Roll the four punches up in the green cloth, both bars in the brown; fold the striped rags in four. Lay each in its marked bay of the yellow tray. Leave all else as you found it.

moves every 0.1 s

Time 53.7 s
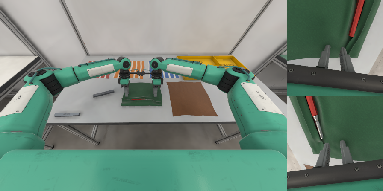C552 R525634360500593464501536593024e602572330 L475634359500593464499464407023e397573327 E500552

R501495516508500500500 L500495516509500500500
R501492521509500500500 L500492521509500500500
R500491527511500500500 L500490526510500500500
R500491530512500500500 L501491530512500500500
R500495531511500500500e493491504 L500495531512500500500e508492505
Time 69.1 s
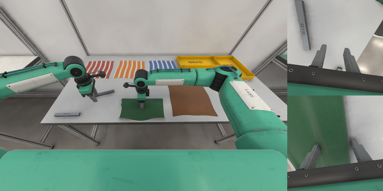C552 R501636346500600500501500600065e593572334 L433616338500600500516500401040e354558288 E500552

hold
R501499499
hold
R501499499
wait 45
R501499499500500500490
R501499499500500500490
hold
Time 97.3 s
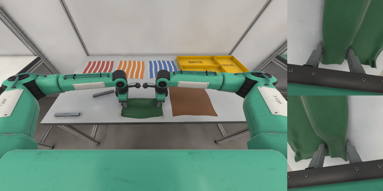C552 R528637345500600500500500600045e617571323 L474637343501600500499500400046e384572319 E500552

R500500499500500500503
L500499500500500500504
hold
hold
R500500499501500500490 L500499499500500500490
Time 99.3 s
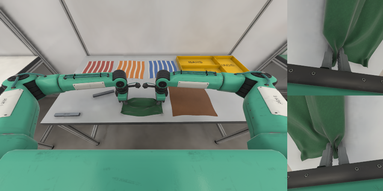C552 R528637345500600500500500600012e617571323 L474637344501600500499500400012e384572319 E500552

R500500499
hold
R500500499500500500492 L500500499500500500492
hold
hold
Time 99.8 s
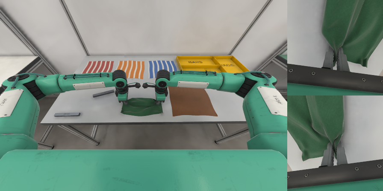C552 R528637345500600500500500600008e617571323 L474637344501600500499500400008e384572319 E500552

hold
L500499499
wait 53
R500497499 L501497499
R500494499 L501494499
R499493499501500500495 L501492499
R499492499 L501492499
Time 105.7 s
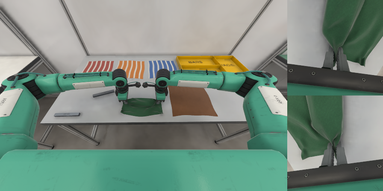C552 R528636345500600500500500600007e617571323 L475636343501600500499500400008e384571319 E500552

R499492499 L502492499e502493503
R499492499 L501492499
R499492499 L501491499
R499491500 L501491499
R499490499 L501491499
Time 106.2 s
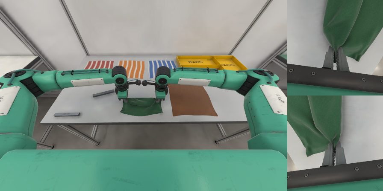C552 R527631345500600500500500600005e617569323 L475631343501600500499500400007e385568320 E500552

R499490499 L501490499501500500495
R500490499 L501489499
R500489499 L501489499
R500489499 L501490499
R500490499e500493501 L500491499
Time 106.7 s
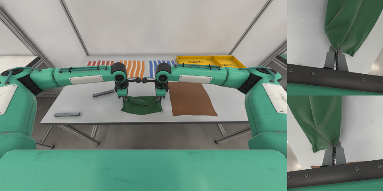C552 R527626345500600500500500600005e617566324 L476626343501600500499501400004e385566321 E500552

R500494499 L500493499
hold
hold
hold
R500498499
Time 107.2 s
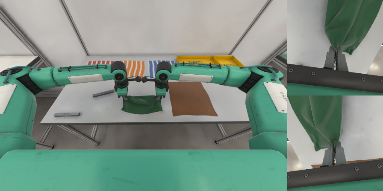C552 R527625345500600500500500600005e617565324 L476625343501600500499500400004e385565321 E500552

hold
R500496499 L500496499
R500490499 L500490499
R500484499 L500484499
R500480499 L500480498
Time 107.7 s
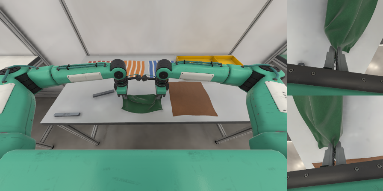C552 R527621345500600500500500600005e617563324 L476622343501600501499501400004e385564321 E500552

R500477499 L501477499
R500476499 L501476499
R500477500 L501477499
R500477499 L500477499
R500477499 L500477499
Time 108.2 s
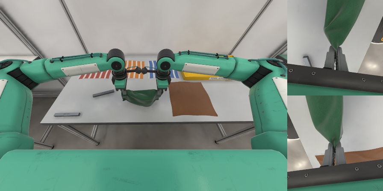C552 R527610345500600500500500600005e617558325 L476610343500600501499501400004e385558321 E500552

R500477499 L501477498
R500479499e498488501 L501478499e502488502
R500483499e499493501 L501483499e502489501
R500489499 L500488499
R500495499e499496501 Le502499500
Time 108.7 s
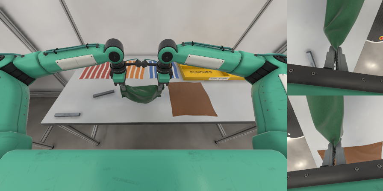C552 R527601345500600500500500600005e616554325 L476601343500600501499501400004e385553322 E500552

hold
hold
hold
hold
hold
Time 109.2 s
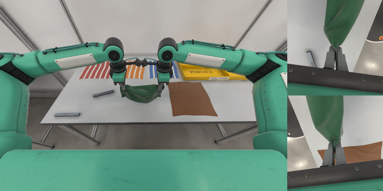C552 R527600345500600500500500600005e616552325 L476601343500600501499501400004e385553322 E500552

hold
hold
hold
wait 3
B500499500
B501493500
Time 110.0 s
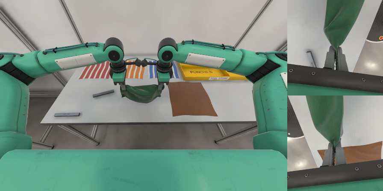C552 R527600345500600500500500600005e616552325 L476601343500600501499501400004e385553322 E500552

B502484500
B503474500
R504499499 B504465499
B504457499
B505450499
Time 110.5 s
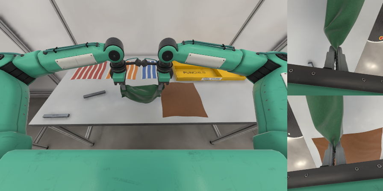C552 R527600345500600500500500600005e614552324 L477601343500600501499501400004e383553322 E500552

B506444499
B507440499
B507436499
B507434498
B507433498
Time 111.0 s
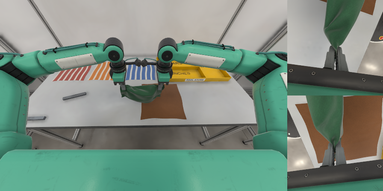C552 R527600345500600500500500600005e617552325 L476601343500600501499501400004e386553322 E500552

B507434499
B506435499
B506439499
B506444499
B505451499
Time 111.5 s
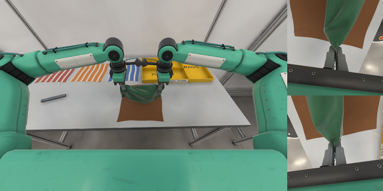C552 R526600345500600500500500600005e613552325 L476601343500600501499501400004e382553321 E500552

B504458499
B504466499
B503474499
B502483499
hold
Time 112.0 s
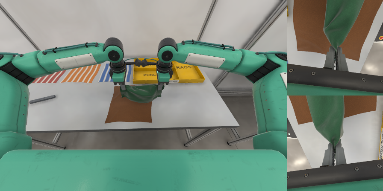C552 R526600345499600500500500600005e615552325 L476601343500600501499501400004e384553321 E500552

hold
hold
hold
hold
R501499499
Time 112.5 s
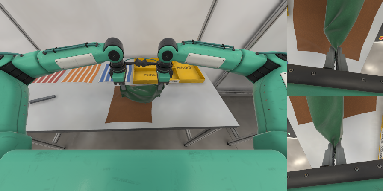C552 R526600345500600500500500600005e616552325 L476601343500600501499501400004e385553322 E500552

hold
hold
hold
hold
hold
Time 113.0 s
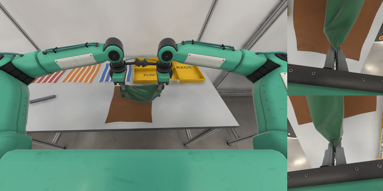C552 R526600345500600500500500600005e616553325 L476601343500600501499501400004e385553322 E500552

hold
hold
hold
hold
hold
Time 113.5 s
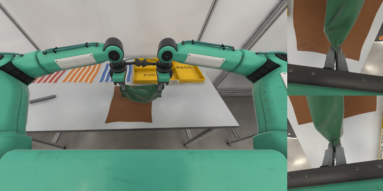C552 R526600345500600500500500600005e616552325 L476601343500600501499501400004e385553322 E500552

hold
hold
hold
hold
hold
hold
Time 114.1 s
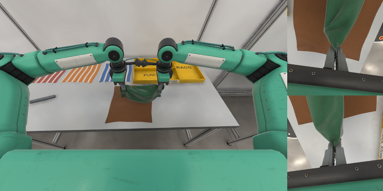C552 R526600345500600500500500600005e616552325 L476601343500600501499501400004e385553322 E500552

hold
R502498504 L502498504
R505498511501500500500 L504498510
R507498518 L506498517501500500500
R509497523501500500500 L508497523502500500500
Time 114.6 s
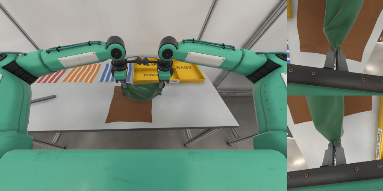C552 R528600350500600501500499600005e617553325 L478600348500600501499501400004e388553323 E500552

R510497527502500500500 L510497527502500500500
R510497529503500500500 L511497528502500500500
R510497529 L510497529503500500500
R510496530502500500500 L510496530
R510496530502500500500e497496501 L510496529502500500500e517497509
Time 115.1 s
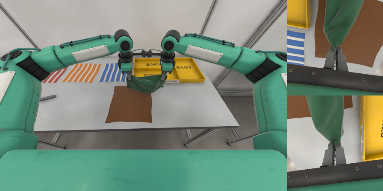C552 R534599367500600504500496600005e617553325 L484600364500600504499504400004e397553328 E500552

R511497529503500500500 L510496529502499500500e518495508
R511497529 L510496529503499500500
R510497530502500500500 L511496529
R510496530502500500500 L511497529503500499500
R510497529503500500500 L510497529
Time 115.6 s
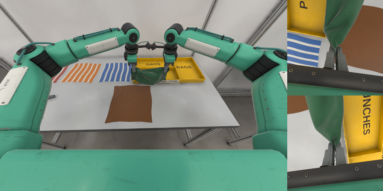C552 R540598384500600507500493600005e614552326 L490598381500600507500507400004e407551332 E500552

R510496529 L510497529502500500500
R510496529502500500500e489497506 L510496529503500500500
R510497530503500500500e490496505 L510496529
R510497530 L510497528502500500500
R510497529502500500500 L510498529503500500500
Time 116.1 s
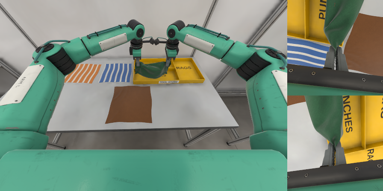C552 R546599401500600510500490600005e610552328 L496599398500600510500510400004e421551336 E500552

R510496529502500500500 L510497529
R509497529503500500500 L509497528502500500500
R509498527503500500500 L509498526503500500500
R507501521 L507502520
R504504514502500500500 L504505514
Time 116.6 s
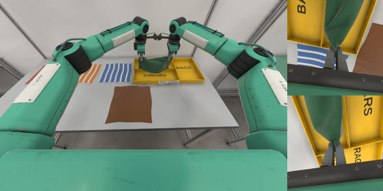C552 R551599415499599513500487599005e602552331 L501599412500599513500513401004e436551338 E500552

R503506509 L502507509
R502507506 L501507505
R500510504 L501509503
R499511502 L500511502
R500511501 L499511501501499500500
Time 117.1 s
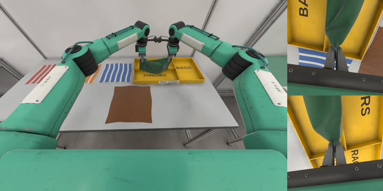C552 R552605420500599514500486599005e599555332 L502605417500599513500513401004e441554338 E500552

R500508500 L499509500
R499503499
L499499498
R500498498
hold
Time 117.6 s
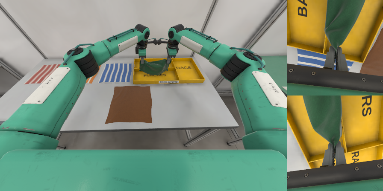C552 R552608421500599514500486599005e599557332 L502608417499599514501514401004e441556338 E500552

hold
hold
hold
hold
hold
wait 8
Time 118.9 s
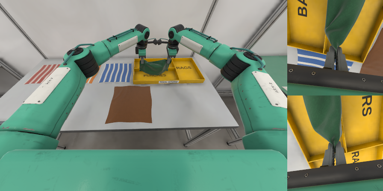C552 R552608421500599514500486599005e599557332 L502608417499599514501514401004e441556338 E500552

R499503499 L499503499
R499509499 L499509499
R500513499 L499513499
R500513499 L499514499
R499513499 L499514498
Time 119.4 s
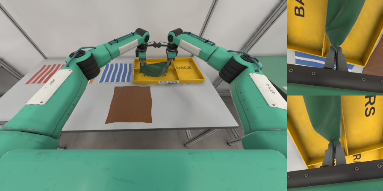C552 R552614421500599514500486599005e599560332 L502614418500599514501514401004e441559338 E500552

R499513498 L499513497
R499511495500499500500 L498511496
R500508493499499500500 L498509493499500499500
R500506491498500500500 L499507490498500499500
R499505489497500500500 L499505489497500500500
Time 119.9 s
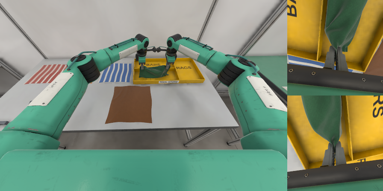C552 R552621419500599512499488599005e600563332 L502621415500599512501512401004e439563338 E500552

R499504488497500500500 L500504488496500500500
R500504487497500500500 L500504487497500500500
R500504487496500500500 L499504487497500500500
R499504488496500500500 L499504488497500500500
R500504488497500500500 L499505488497500500500
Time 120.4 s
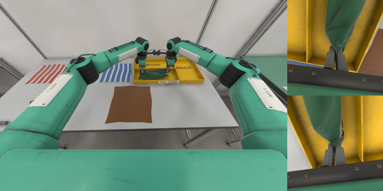C552 R552624413500600505499495600005e602566331 L502624409500600506501506400004e438565338 E500552

R500505488497500500500 L499505488497500500500
R500506488497500500500e499501500 L499505488496500499500e500503500
R499506488497500500500 L499506488496500499500
R499505489497500500500 L499507489497500500500
R500506489496500500500 L500507489497500500500
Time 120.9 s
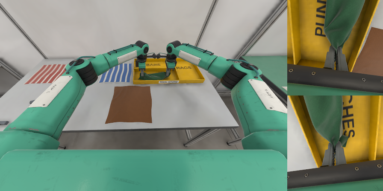C552 R552628407500600500499500600005e604567330 L502629404500600499501499400004e436567337 E500552

R500507490497500500500 L500507490497500500500
R500507492497500500500 L500507491497500500500
R500506494496500500500 L499506493497500500500
R499505496496500500500 L499505496496500500500
R498505497496500499500 L499505498496500500500
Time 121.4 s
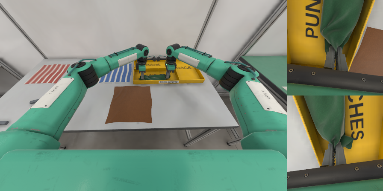C552 R552632404500600493499507600005e603569330 L502633400500600493501493400004e436570337 E500552

R499505498496500499500 L500505498496500500500
R500505498496500500500 L499505498496500500500
R500504499497500500500 L499504498496500500500
R499502499 L500502498
hold
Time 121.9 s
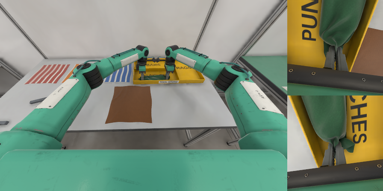C552 R552635404500599487499513599005e599571331 L502635400500599486501486401004e441572337 E500552

hold
L499500499
hold
hold
hold
R499499499
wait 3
R499498501499500500510 L499499500500500500510
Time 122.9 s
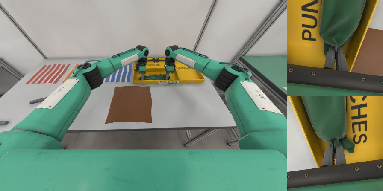C552 R552635404500599487499513599005e599571331 L502635400500599486501486401004e441572337 E500552

R499497503498500500513 L499498503499500500514
R499496504 L499498504
R499496504499500500509 L500497503499500499508
R499496503499500500500 L499496503498500499500
R500496503499500500500 L499495503
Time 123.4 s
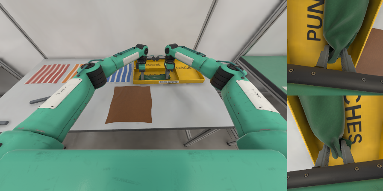C552 R552634406500599484499516599027e595570333 L502634403501599483501483401026e445571337 E500552

R500493502 L500492502
R499488501501500500500 L499488501502500501500
R499483501503500500500 L498482501503500501500
R499479501503500499500 L499479500503500500503
R500477501503500499500 L500477500503500500500
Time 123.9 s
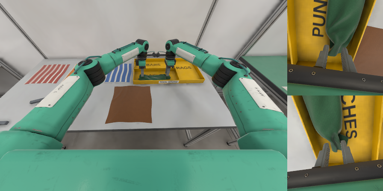C552 R552626408500599487499513599027e595567333 L502626404500599487501487401029e445567337 E500552

R500478501504500500500 L499477501503500500500e498487501
R500479499504500500500e504489500 L498478500503500500500e494487500
R500480497503500500500e504489500 L497480499503500500500
R500483494503500500500 L493483498503500500500
R501487490 L488486497503499500500
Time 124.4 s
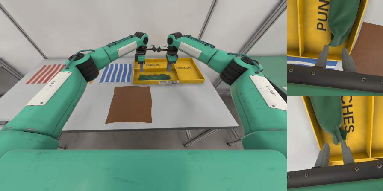C552 R552616407500600493499507600027e601561332 L500616405500600493501493400029e439561338 E500552

R502490481502500500500 L481490494
R504493472 L473493491500498499503
R506496462501500500500 L464496487500498499500
R506498456501500501500e533503482 L458498485500498500500
R506499454501500501500e532502481 L456499484500497500500
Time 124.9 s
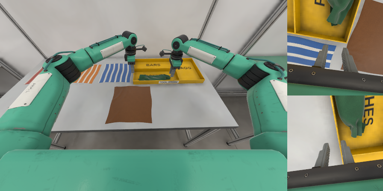C552 R555614388500600497499503600027e617562324 L482614399500600494505494400032e419562336 E500552

R506500453501500500500e530501481 L456499484500497500500e459502488
R507500453501500500500e527502480 L456500484500497500500e460501487
R507499454e525502480 L456499485e462500485
R506500455500500500500e522502481 L456500485500498500503e463501483
R505500459500500500500e520501482 L456499485500497501500
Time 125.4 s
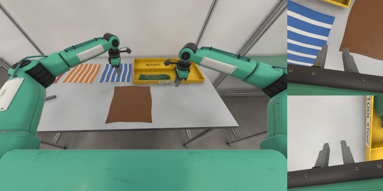C552 R559614364500600500499500600027e633561312 L458614392501600495510495401035e395561327 E500552

R505500465500500500500 L456499485501497501500
R504500472500500500500 L456499485501497500500
R503500479500500500500 L456500484500497500500
R502500486 L456500484500498500500
R501500493 L456499485500498500503
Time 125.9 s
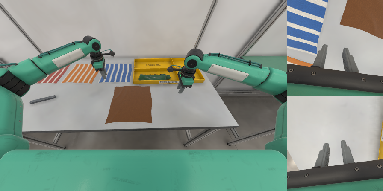C552 R561614353500600500499500600027e640562306 L434614384501600497515496401035e375562314 E500552

L456499485500497500500e475497477
R500499499500500500500 L457499485500497500500e476496476
L457499485501498500500e476498473
L456499484501498501500
L456499484500497501500
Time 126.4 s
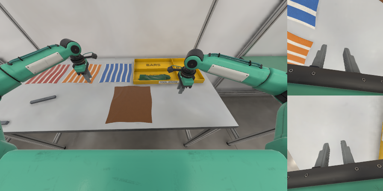C552 R561614353500600500499500600027e640562305 L409614376500600498520498402038e361561299 E500552

L457500484500497500500
L457499485500497500503
L456499485
L457499484501498501500
L457499484501497501500
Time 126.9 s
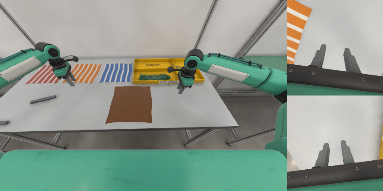C552 R561614353500600500499500600027e640562305 L385614368500600498525498403041e351561283 E500552

R500499499 L457499484500497500500e489494477
L457499485500497500500
L457498485501497500503
L457499484501497500500
L457499484501497501500
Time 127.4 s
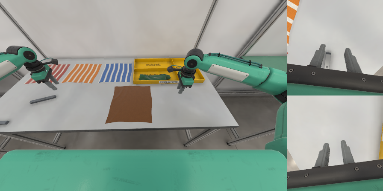C552 R560614353500600500499500600027e640562306 L361614360501600499530499405044e346558269 E500552

L458499485501498501500
L458499485500498500500
L460501485500497500500
L464503486
L472507489501499501500
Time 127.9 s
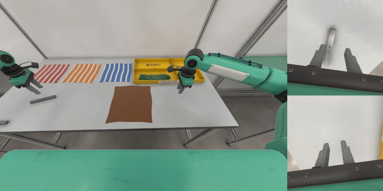C552 R561614353500600500499500600027e640562306 L339616353501600500534500406044e343558260 E500552

L479510492501499501500
L484514494500499501500
L486517494
L488519495
L490518495
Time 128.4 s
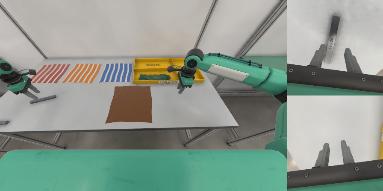C552 R561614353500600500499500600027e640562306 L330625350500600500535500406044e343559257 E500552

L493514496
L496509498
L499503499
hold
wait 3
R502500499 L501498499
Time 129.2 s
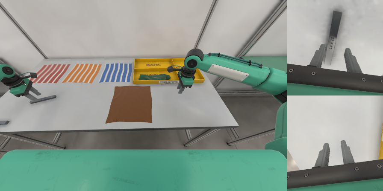C552 R561614353500600500499500600027e640562306 L329629350500600500535500406044e343560258 E500552

L502498499
hold
R501499499 L501498499
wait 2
L500502501
L500506503500501500500
